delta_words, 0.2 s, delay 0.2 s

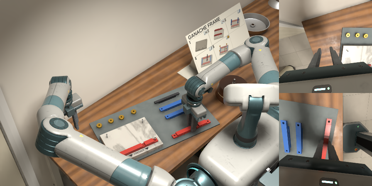R 192 1384 1147, 0 100 0, 45 0 -89, 20. L -333 1277 1063, 0 100 0, 81 0 59, 38. Base. Camera 1413, -2 71 70, 100 3 0

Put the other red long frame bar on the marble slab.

R left 54 up 64 near 2 tipaway 0 close 20 L right 0 B500500500
